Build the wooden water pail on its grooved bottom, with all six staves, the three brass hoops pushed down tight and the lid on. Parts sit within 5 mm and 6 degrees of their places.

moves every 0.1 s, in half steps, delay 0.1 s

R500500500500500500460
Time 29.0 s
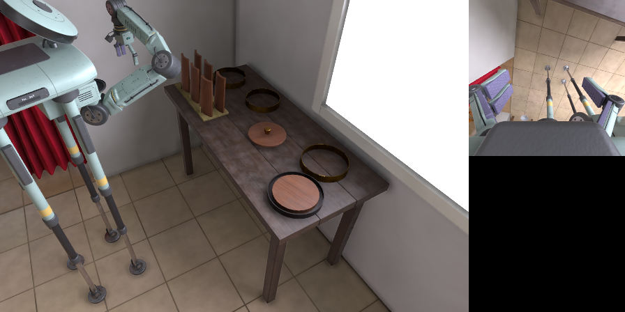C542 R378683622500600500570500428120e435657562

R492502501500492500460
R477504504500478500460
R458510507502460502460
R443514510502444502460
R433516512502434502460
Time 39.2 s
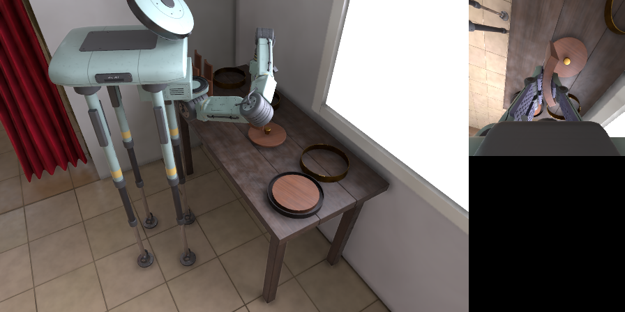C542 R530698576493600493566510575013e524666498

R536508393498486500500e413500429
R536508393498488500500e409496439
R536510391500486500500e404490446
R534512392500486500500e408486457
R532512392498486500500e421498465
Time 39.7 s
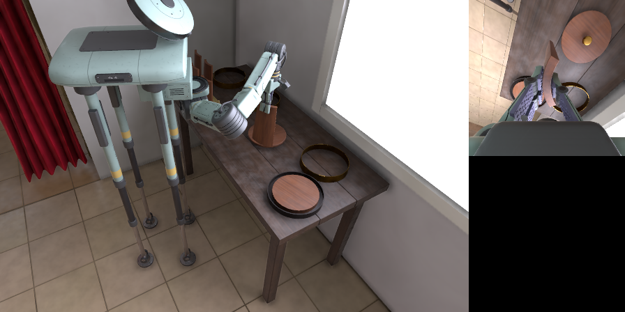C542 R539700548494600492556510582013e500665480

R534512392498488500500e432502473
R534512392498486500500e439504477
R534512392498486500500e451510479
R533514394498486498500e453502488
R536514391500486500500e461506489
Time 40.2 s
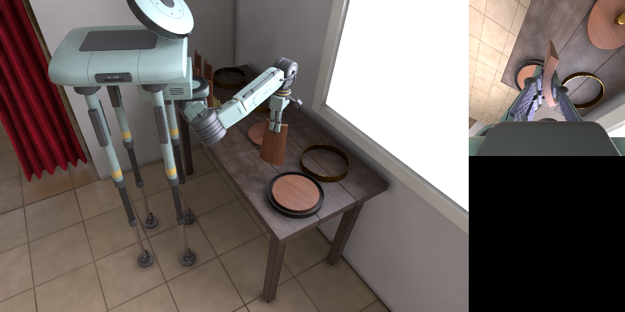C542 R547704520495599491546511588013e483666473

R536512393500486500500e476518487
R534512392500486500500e481508492
R534514392498488498500e480494498
R534512390498488498500e488500498
R536512393498486498500e503516494
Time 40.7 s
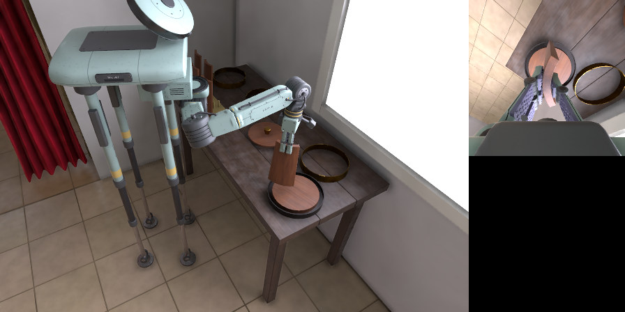C542 R556707492496599491536510593013e475668471

R536512393498486500500e513522494
R535512399498486500500e517516497
R529510420498490500500e516512499
R522506447498492498500e512508500
R513502472
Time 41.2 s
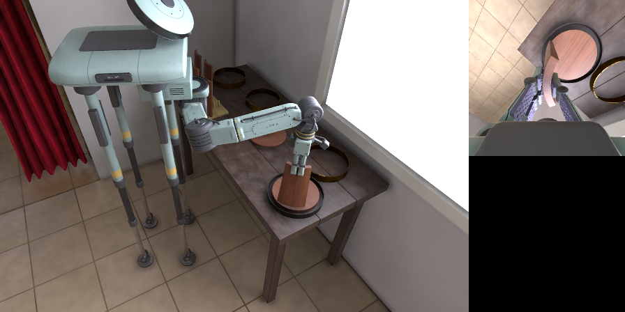C542 R563710468497599490526510596013e477672469

hold
hold
hold
hold
hold
R500504500
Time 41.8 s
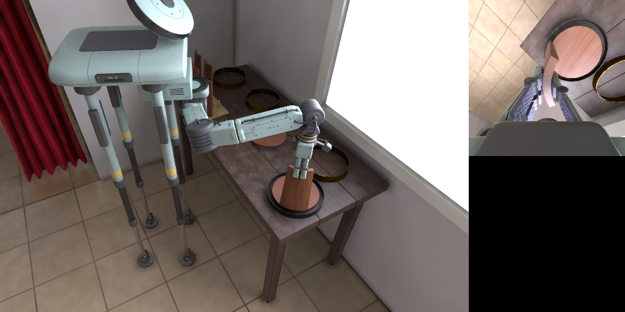C542 R564710466498599490524510596013e478672470

R502508498500498502500
R502512498
R502512498500498500500
R500512500
R498510500
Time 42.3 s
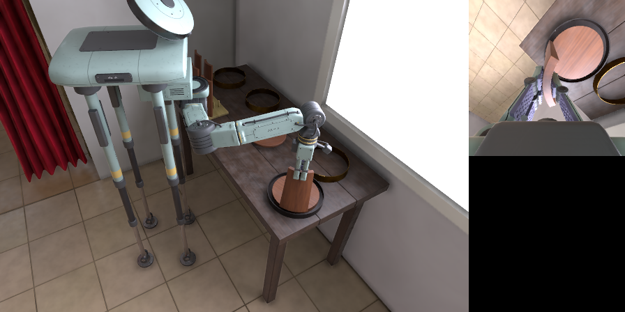C542 R565713465498599490523511597013e479673469

R500510500
R500512500
R500512500
R500512500
R500510500
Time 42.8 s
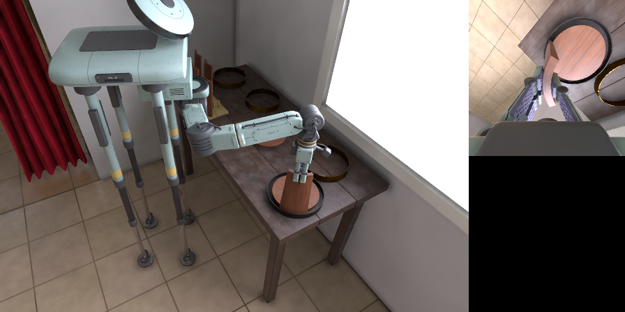C542 R565716465498599490523511597013e478675469

R500510500
R500510500
R500510500
hold
hold
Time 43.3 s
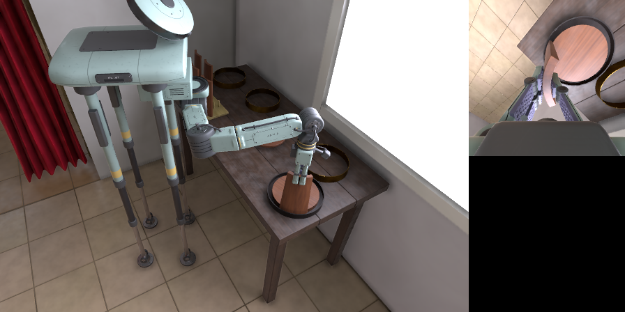C542 R565719465498599489523511597013e478677468

R500500500
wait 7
R500500500500500500523
hold
hold
hold
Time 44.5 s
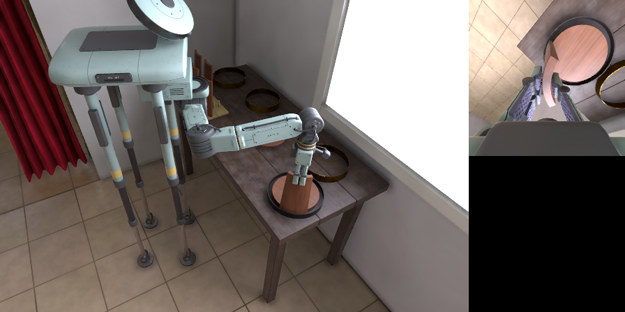C542 R565719465498599489523511597021e478677468

hold
hold
hold
hold
hold
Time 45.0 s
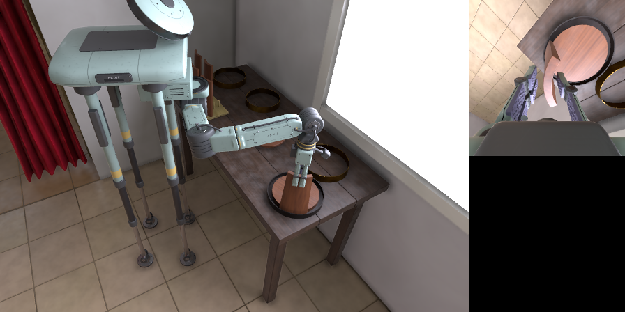C542 R565719465498599489523511597036e478677468

hold
hold
hold
hold
hold
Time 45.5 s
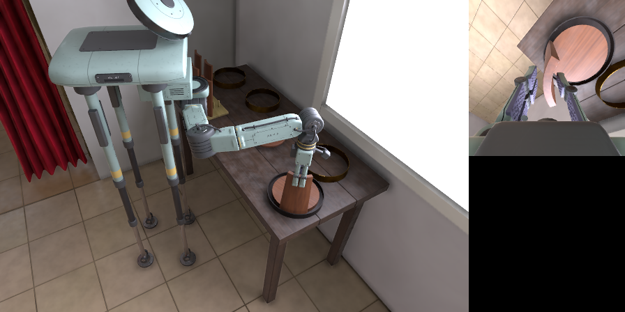C542 R565719465498599489523511597036e478677468

R500480502
R501456508
R501426518
R498416532e511452518
R493434564500504500500e505454517
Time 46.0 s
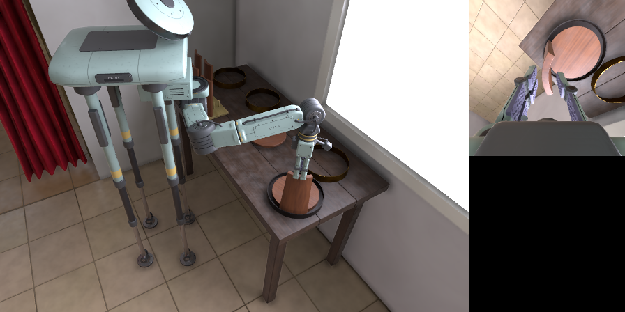C542 R565708468498599490523511597036e479674469

R485466595500508500500e500472510
R481492614500510502500e501484506
R481502616500510500500e505486507
R481504616502510500500e510484510
R481504614502510500500e514484511
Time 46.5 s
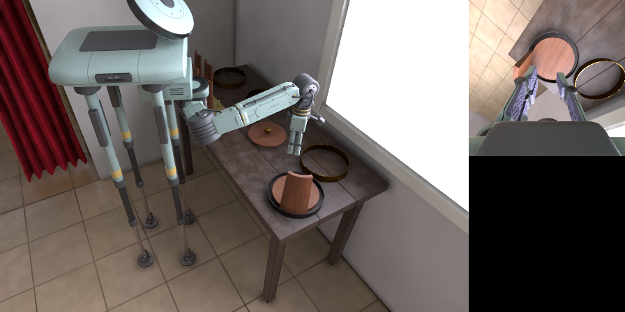C542 R561702493497599489530512595036e480666472

R481502614502510500500e522480514
R481504618502510500500e534490514
R483504619502510500500e542490518
R483504617502510500500e552500517
R481504616502510500500e555492524
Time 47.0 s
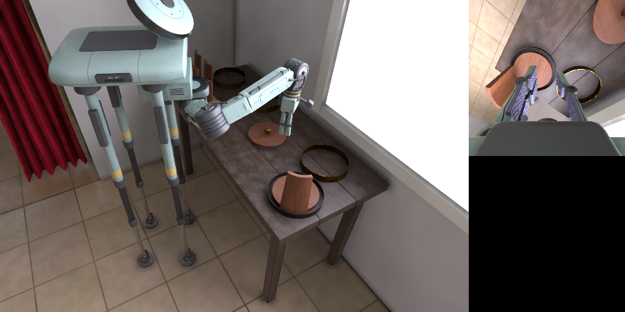C542 R556702522497599489538511592036e486662476

R481504614502510500500e551482532
R479504616502512500500e548470539
R477504616502510500500e560484541
R473502613502510500500e568498541
R469502612502510500500e575508544
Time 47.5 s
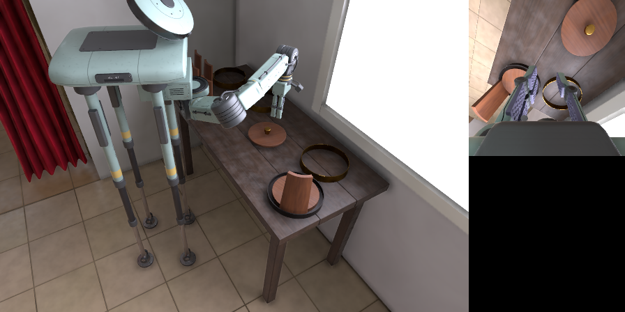C542 R551703551496599490546511588036e499657484

R464502609502512500500e571506547
R456504610502512500500e574508554
R452504605502510500500e567504559
R447504604502510500500e566506565
R439502601502512500500e559502568
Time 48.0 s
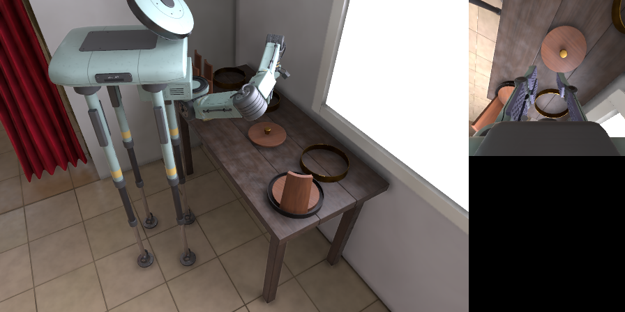C542 R540704579495599490554511583036e518658497

R434502596502512500500e558504573
R429502591502512500500e555506577
R423504588502512500500e556514583
R418502581502512500500e553516589
R413502578502510502500e544510593
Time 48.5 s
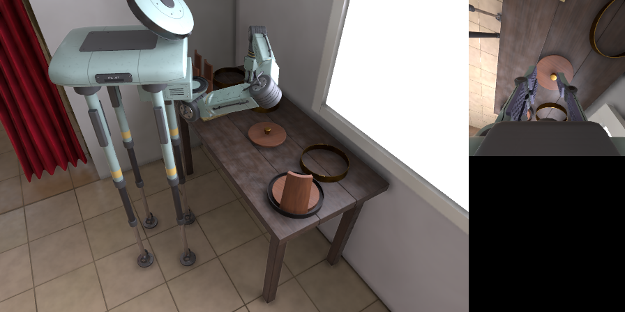C542 R522704603494599491563510577036e532659517

R408502573502510502500e534502596
R407504566502512500500e527504598
R401502563502512500500e525508606
R400502559500510500500e520512611
R397502552500510502500e510510614
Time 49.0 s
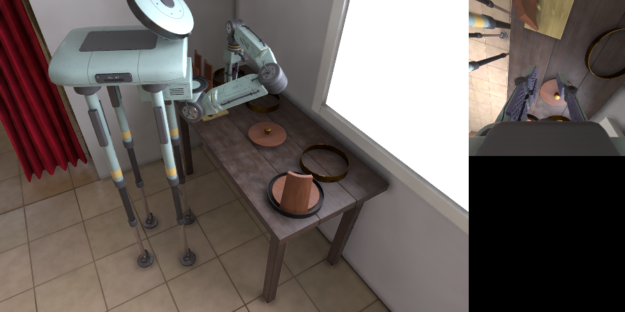C542 R498705620493599492570510571036e541660543

R393502550502510502500e503514616
R396502546502510500500e492502610
R403502541502510500500e484506609
R421502534500508500500e482504588
R440502526502506502500e486512567
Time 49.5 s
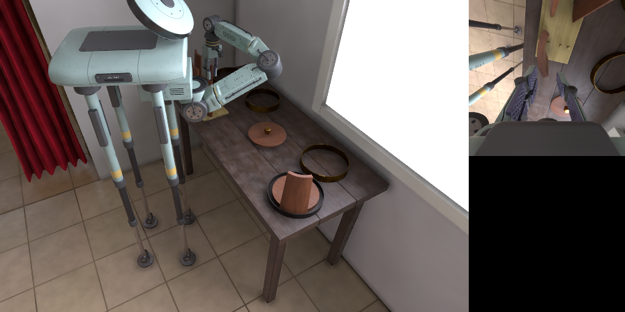C542 R472705632493600493575510565036e540661572

R471500513e494508533
hold
R500500500
hold
R500502500
R500516500
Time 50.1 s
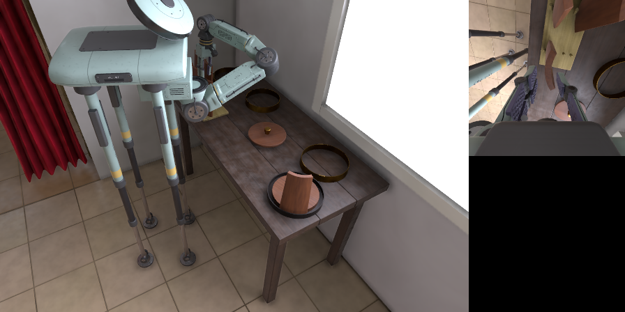C542 R466705634492600494577510563036e539663581

R500532498498498500500
R498544498
R496546497500498500500
R496544497
R496534497
